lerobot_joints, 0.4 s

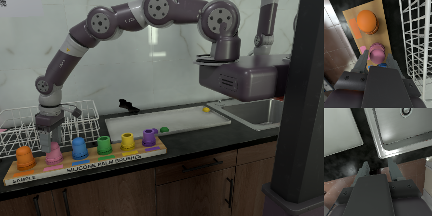R joints 6 16 42 119 2 -4 -2, 333 -216 200, 12 -2 -99, -10 -99 0, 56. L joints 64 77 12 48 0 33 0, 309 691 88, 7 14 -99, 90 -44 0, 55. Torso joints 919. Base. Camera -492 553 451, 89 -32 -31, -34 -94 -2
{"right_j1.pos": 6.0, "right_j2.pos": 16.1, "right_j3.pos": 41.9, "right_j4.pos": 119.2, "right_j5.pos": 1.9, "right_j6.pos": -4.4, "right_j7.pos": -1.9, "right_grip.pos": 59, "left_j1.pos": 63.7, "left_j2.pos": 77.1, "left_j3.pos": 11.9, "left_j4.pos": 48.3, "left_j5.pos": 0.1, "left_j6.pos": 33.4, "left_j7.pos": 0.2, "left_grip.pos": 58, "t1.pos": 919.4, "forward.pos": 0.0, "left.pos": 0.0, "turn_left.pos": 0.0}

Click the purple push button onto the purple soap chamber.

{"right_j1.pos": 6.0, "right_j2.pos": 16.2, "right_j3.pos": 41.9, "right_j4.pos": 119.1, "right_j5.pos": 1.9, "right_j6.pos": -4.5, "right_j7.pos": -1.9, "right_grip.pos": 59, "left_j1.pos": 61.0, "left_j2.pos": 61.2, "left_j3.pos": 19.3, "left_j4.pos": 63.9, "left_j5.pos": -0.5, "left_j6.pos": 27.4, "left_j7.pos": 0.7, "left_grip.pos": 58, "t1.pos": 919.5, "forward.pos": 0.0, "left.pos": -0.1, "turn_left.pos": 0.0}
